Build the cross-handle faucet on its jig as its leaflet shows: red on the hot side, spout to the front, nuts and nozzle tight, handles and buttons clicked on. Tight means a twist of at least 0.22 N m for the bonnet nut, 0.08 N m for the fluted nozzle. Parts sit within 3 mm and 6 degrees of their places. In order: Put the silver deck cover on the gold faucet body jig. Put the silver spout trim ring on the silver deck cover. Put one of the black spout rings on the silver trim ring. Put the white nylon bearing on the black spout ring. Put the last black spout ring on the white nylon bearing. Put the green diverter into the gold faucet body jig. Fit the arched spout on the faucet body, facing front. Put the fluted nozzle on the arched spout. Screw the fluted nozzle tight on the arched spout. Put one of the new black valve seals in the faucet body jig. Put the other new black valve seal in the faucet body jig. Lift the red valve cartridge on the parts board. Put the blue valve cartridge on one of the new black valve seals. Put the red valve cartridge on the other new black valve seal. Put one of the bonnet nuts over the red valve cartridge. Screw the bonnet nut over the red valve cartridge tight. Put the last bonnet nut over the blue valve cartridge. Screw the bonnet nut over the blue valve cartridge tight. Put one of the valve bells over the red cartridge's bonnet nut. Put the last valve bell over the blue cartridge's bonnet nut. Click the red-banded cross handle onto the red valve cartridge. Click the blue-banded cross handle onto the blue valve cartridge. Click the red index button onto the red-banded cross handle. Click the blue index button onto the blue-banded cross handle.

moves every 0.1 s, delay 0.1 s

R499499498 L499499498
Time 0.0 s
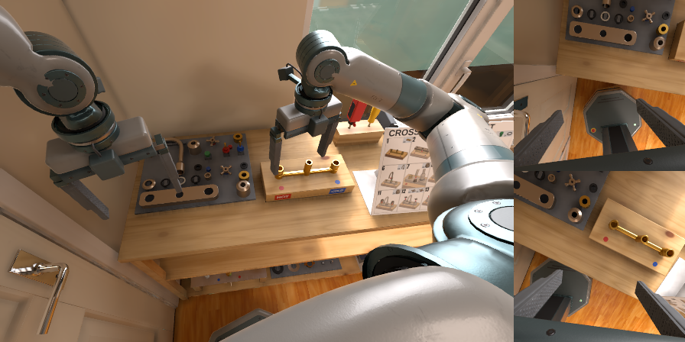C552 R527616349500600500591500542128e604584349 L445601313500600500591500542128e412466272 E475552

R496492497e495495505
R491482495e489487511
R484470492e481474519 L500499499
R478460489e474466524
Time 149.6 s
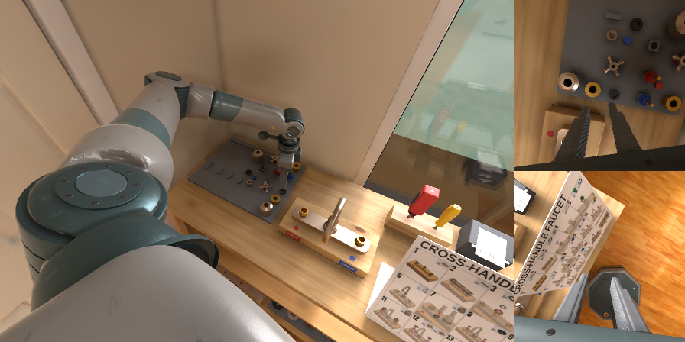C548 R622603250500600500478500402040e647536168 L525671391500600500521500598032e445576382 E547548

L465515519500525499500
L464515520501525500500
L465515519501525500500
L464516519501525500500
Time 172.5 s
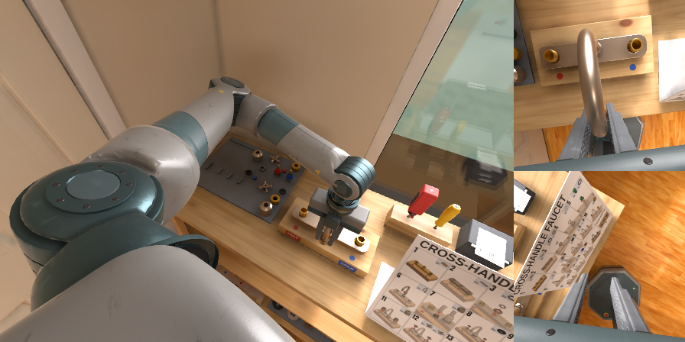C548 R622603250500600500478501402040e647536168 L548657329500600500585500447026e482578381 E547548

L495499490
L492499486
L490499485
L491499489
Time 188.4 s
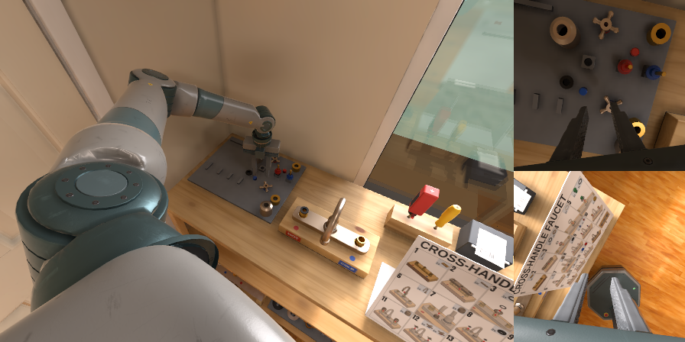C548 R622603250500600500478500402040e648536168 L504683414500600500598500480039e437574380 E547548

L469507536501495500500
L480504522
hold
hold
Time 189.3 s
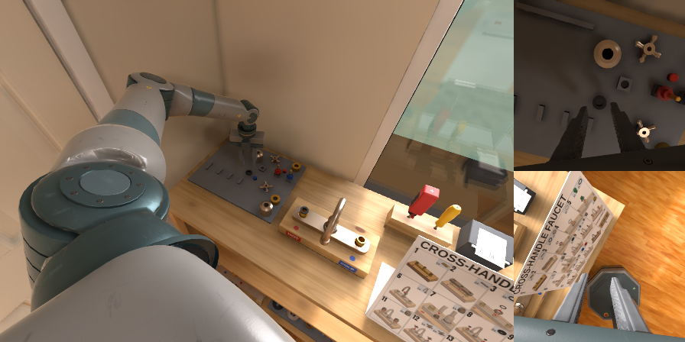C548 R622603250500600500478500402040e648536168 L492686427500600500599500486039e436575380 E547548

L500530499
L500530499
L500522499
L500514499500500500500
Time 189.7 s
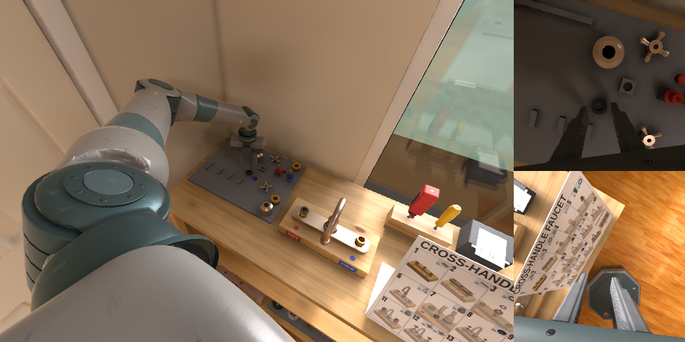C548 R622603250500600500478500402040e648536168 L492694428500600500599500486039e439580379 E547548

L500506499
hold
hold
L500499499500500500494
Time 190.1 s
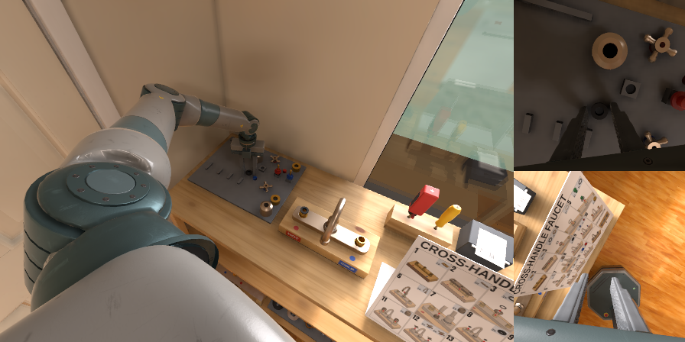C548 R622603250500600500478500402040e648536168 L492698428500600500599500486039e441582379 E547548

hold
hold
hold
L499499499500500500497
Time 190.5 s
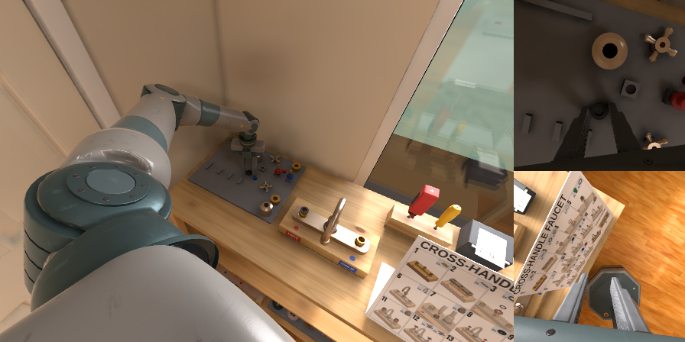C548 R622603250500600500478500402040e647536168 L492698428500600500599500486033e441582379 E547548

hold
L499499499500500500491
hold
L500496498
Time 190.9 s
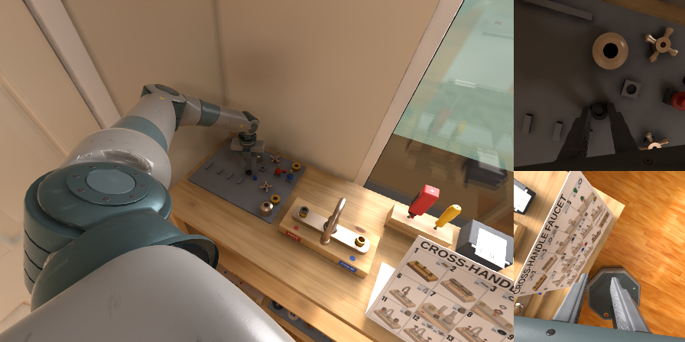C548 R622603250500600500478500402040e647536168 L492698428500600500599500486028e441582379 E547548

L500482498
L500467499
L500467499500500500490
hold
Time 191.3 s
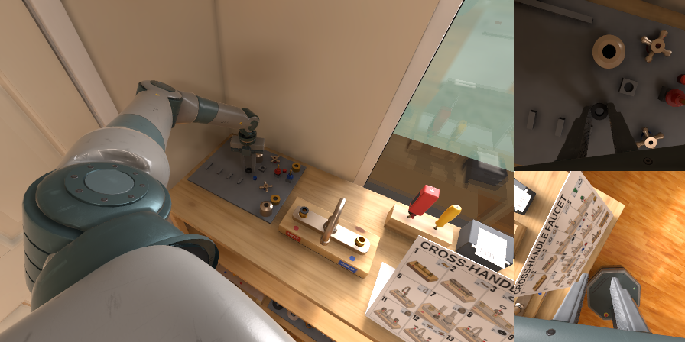C548 R622603250500600500478500402040e647536168 L492693428500600500599500486028e439580379 E547548

hold
hold
hold
hold
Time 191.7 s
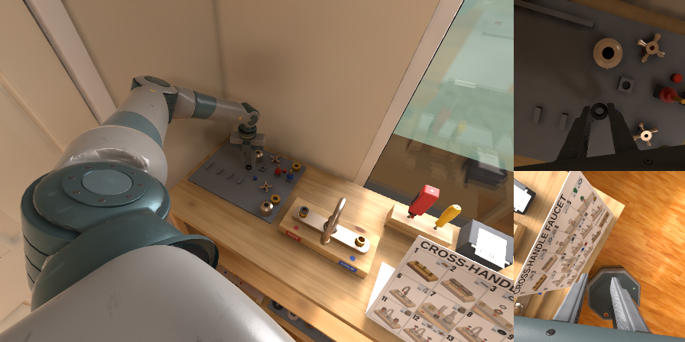C548 R622603250500600500478500402040e648536168 L492689427500600499599500486028e437577379 E547548

L511493490
L524488480
L539482468
L549479461e515492505
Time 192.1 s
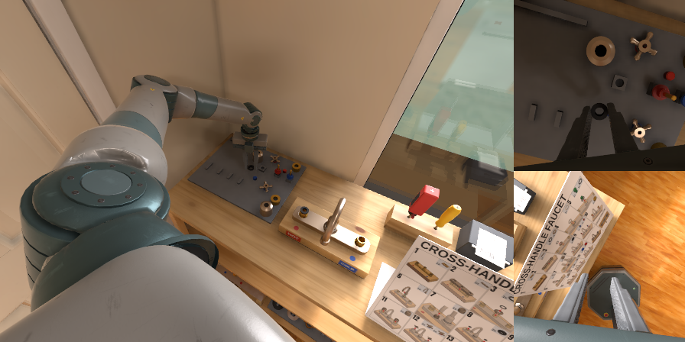C548 R622603250500600500478500402040e648536168 L495688426500600500599500486028e438577380 E547548

L554476457
L556475455
L556475455500501500500
L556475454
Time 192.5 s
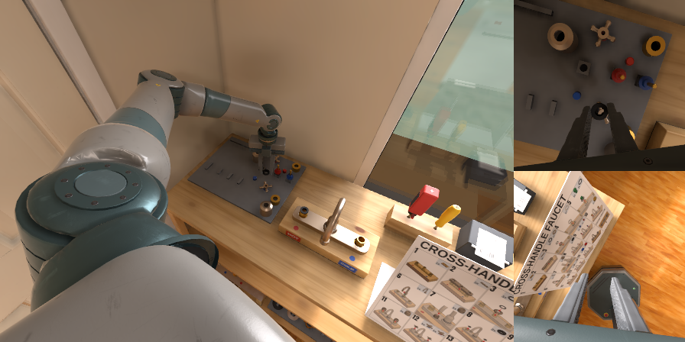C548 R622603250500600500478500402040e647537168 L513681412500600500599500486028e442575381 E547548

L556475455
L556476455
L556476455
L556476455e545496504
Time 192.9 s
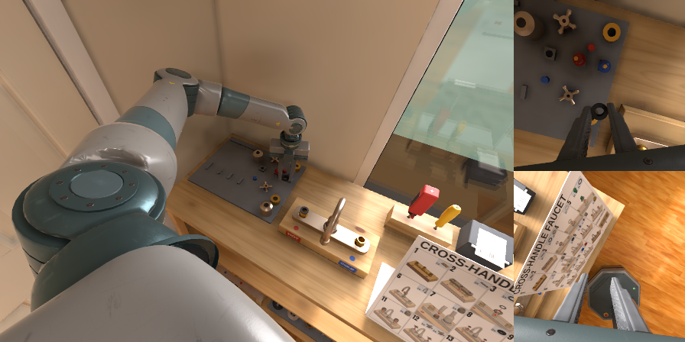C548 R622603250500600500478500402040e647537168 L528674399500600500599500485028e451574383 E547548

L556475455e546498502
L556475455e550496501
L556477455
L556481454
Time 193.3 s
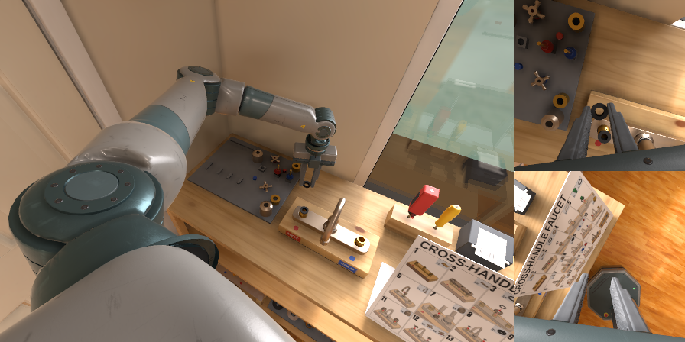C548 R622603250500600500478500402040e647536168 L548666384500600500599500485028e464573384 E547548

L558487455
L559492456
L561497457500500499500
L560498456
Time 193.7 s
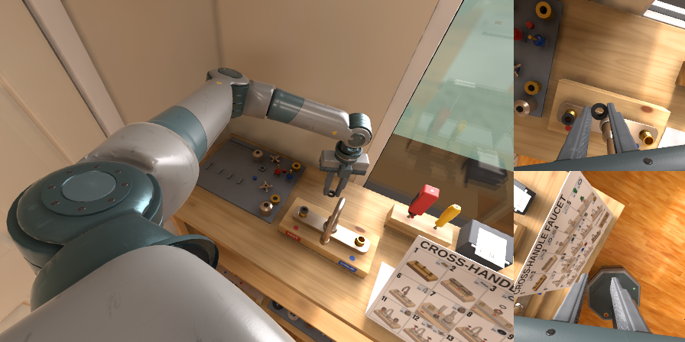C548 R622603250500600500478500402040e647536168 L564662372499600500599501485028e482574382 E547548

L553500452
L543503446
L527515442
L515527442
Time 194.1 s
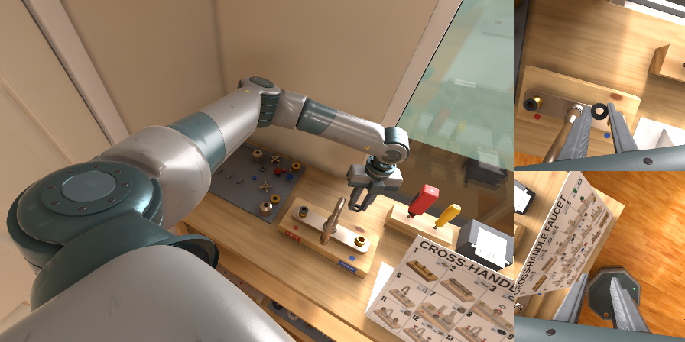C548 R622603250500600500478500402040e647536168 L581662357500600500599500485028e499576376 E547548

L505536451
L502536463
L500526478
hold
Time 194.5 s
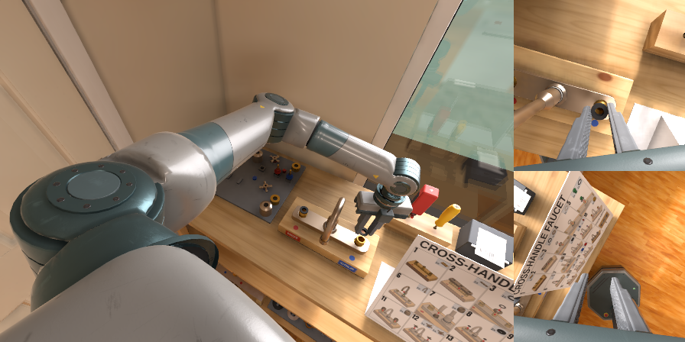C548 R622603250500600500478501402040e647536168 L585673340500600500599500485028e507583371 E547548

hold
hold
hold
hold
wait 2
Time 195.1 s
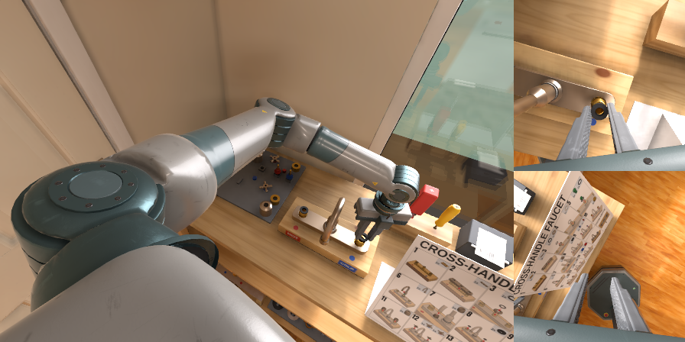C548 R622603250500600500478500402040e647536168 L585675339500600500599500485028e508586369 E547548

L498499500
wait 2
L497501501
L497502501
L497506501
L498508500
L499509500
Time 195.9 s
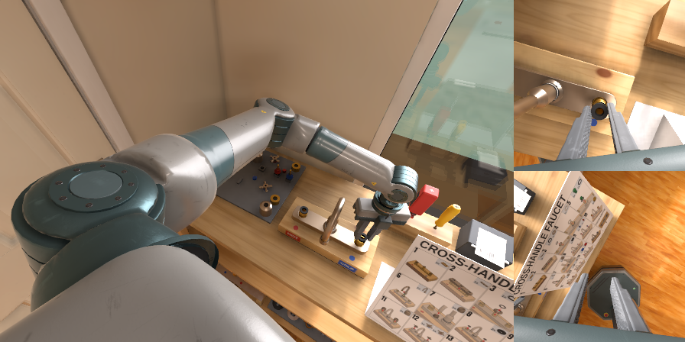C548 R622603250500600500478501402040e647536168 L584676339500600500599500485028e508586369 E547548

L499507499
hold
L499504500500500500500
hold
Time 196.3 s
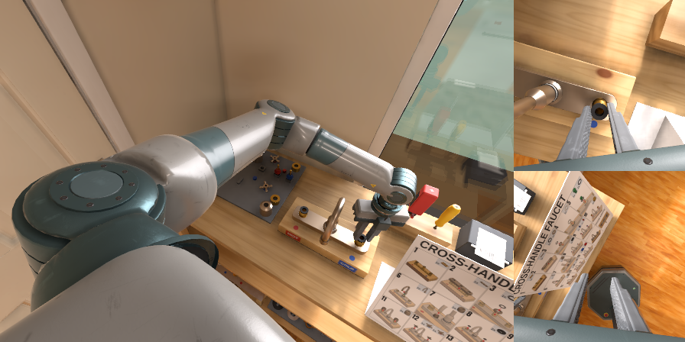C548 R622603250500600501478501402040e647536169 L585678339500600500599500486028e508587369 E547548

hold
hold
L499498500
L499492500
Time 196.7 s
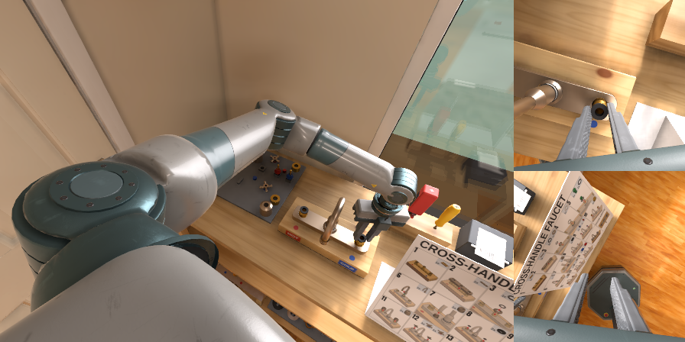C548 R622603250500600501478501402040e647536169 L585678339500600500599500486028e509587369 E547548

L499491500
hold
hold
hold
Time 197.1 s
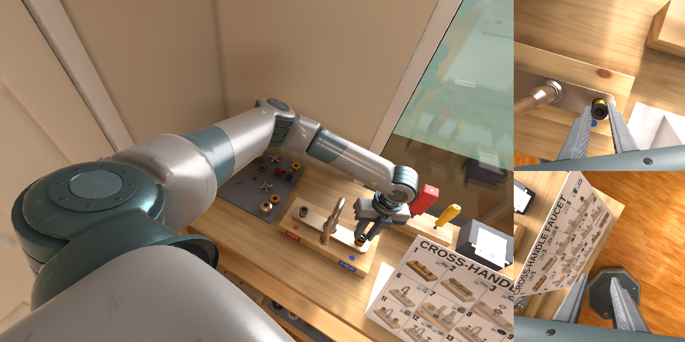C548 R622603250500600500478500402040e647536168 L584676339500600500599500486028e508586369 E547548

hold
hold
L499500500
L499501499500499500500
L499505499
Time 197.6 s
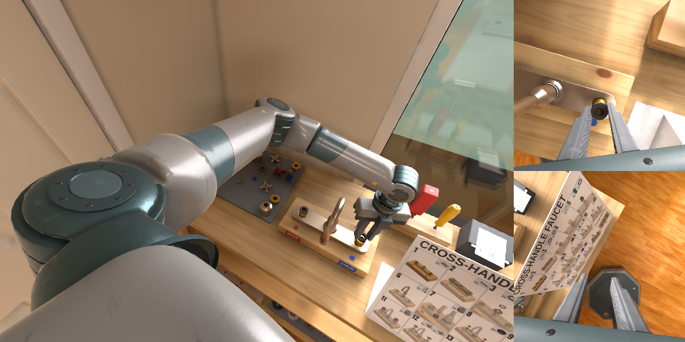C548 R622603250500600500478501402040e647536168 L585676339500600500599500486028e508586369 E547548

L499508499
L499508500
L499507500
hold
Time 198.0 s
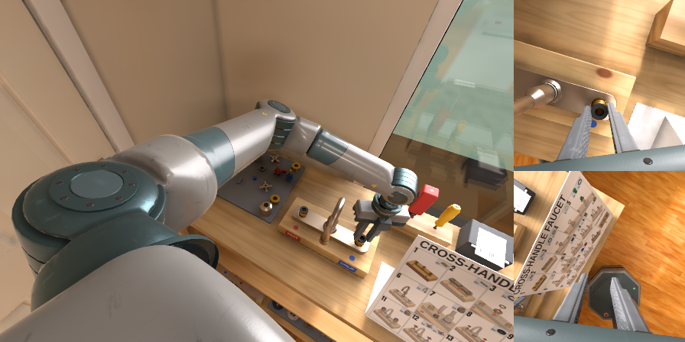C548 R622603250500600500478501402040e647536168 L585678339500600500599500486028e508587369 E547548

hold
hold
L499500500500500500515
L499500500500500500511
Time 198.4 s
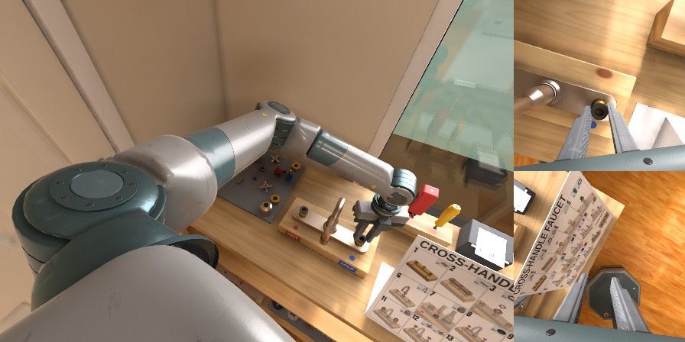C548 R622603250500600500478501402040e647536168 L585679339500600500599500486028e508588368 E547548

hold
hold
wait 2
L498493500
L498487501
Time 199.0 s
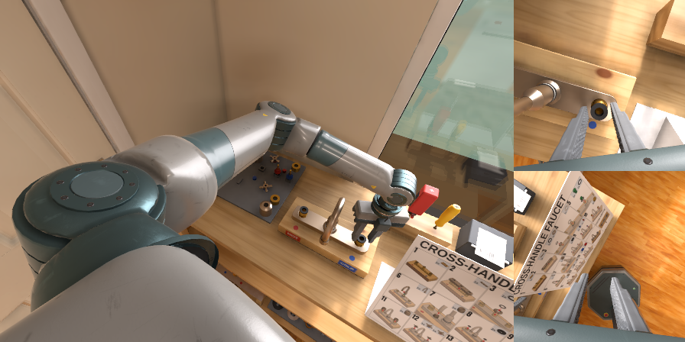C548 R622603250500600500478500402040e647536168 L585679339500600500599500486039e508588368 E547548

L498475509
L498466519500501500500
L497459533
L494459545
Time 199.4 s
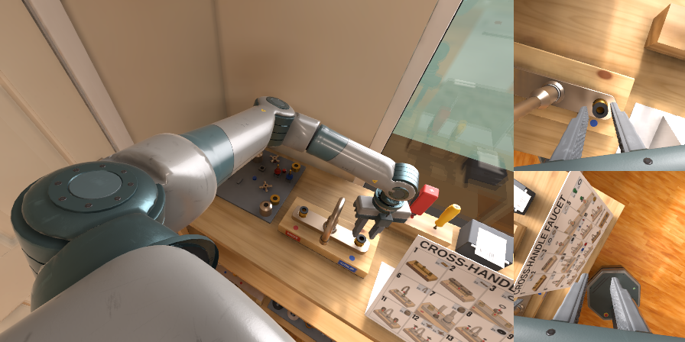C548 R622603250500600500478501402040e647536168 L585673341500600500599500486039e507584370 E547548

L486469553500501500500
L475481556500502500500
L460491553
L449496548500502500488
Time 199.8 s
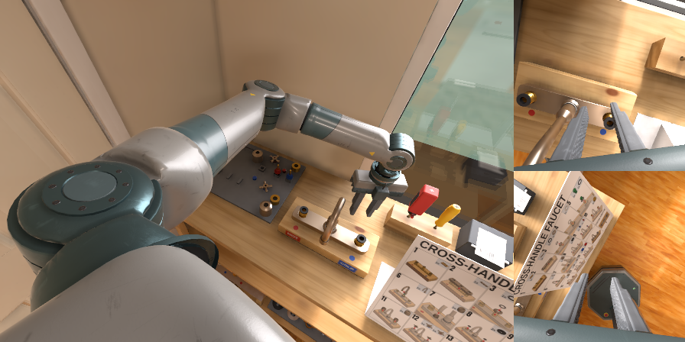C548 R622603250500600501478501402040e647536168 L582663356500600500599500485039e501577376 E547548

L442498544
L442500544500502500500e444489515
L446503548e450492511
L451507552e456493508
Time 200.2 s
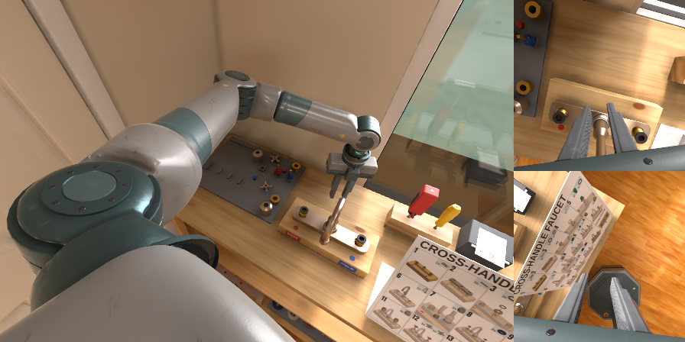C548 R622603250500600500478501402040e647536168 L566662370500600500599500483027e484574381 E547548

L454512555500501500500
L455516556500502500500
L456518556
L456518556
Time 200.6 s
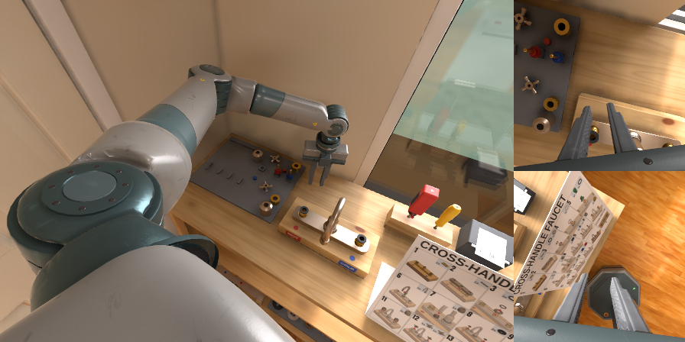C548 R622603250500600500478500402040e647536168 L552665387500600500598500481027e470573384 E547548

L456518556501501500500
L456518555501502500500
L456519556
L458518555
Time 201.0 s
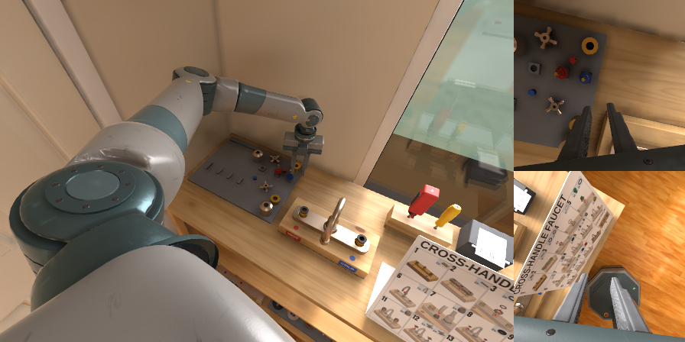C548 R622603250500600500478500402040e647536168 L538671405500600500598500480027e461574383 E547548

L462517549501501500500
L469514540501501500500
L479509526
hold
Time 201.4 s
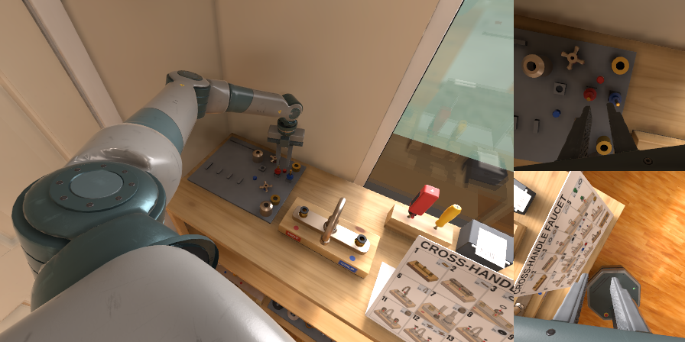C548 R622603250500600500478500402040e647536168 L527677421500600500598500478027e457576383 E547548

hold
hold
hold
hold
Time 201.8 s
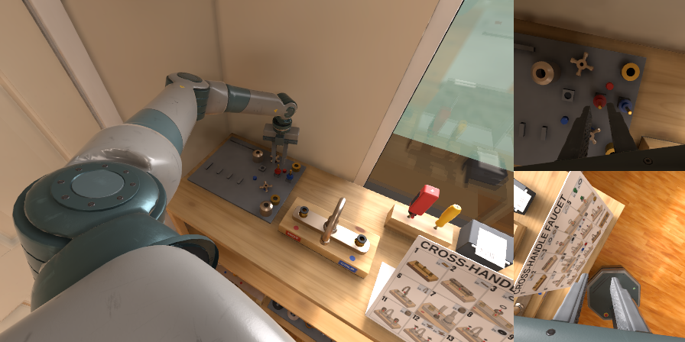C548 R622603250500600500478500402040e647536168 L524678425500600500597500478027e457577383 E547548

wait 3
L500498498
hold
hold
L500499499
hold
hold
L500512499
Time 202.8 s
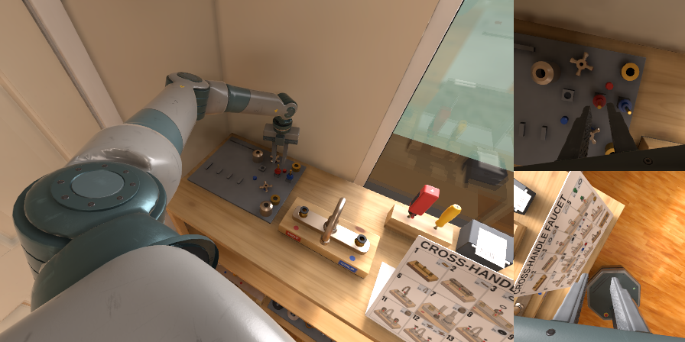C548 R622603250500600500478500402040e647536168 L524678424500600500598500478027e457577383 E547548

L500525499499501500500
L500534499
L500534499
L499526499
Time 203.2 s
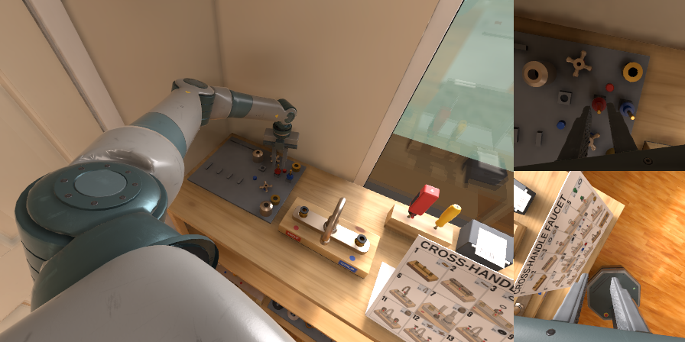C548 R622603250500600500478500402040e647536168 L524686425500600499597500477027e460580382 E547548

L499517499
L499507499501500500500
hold
hold
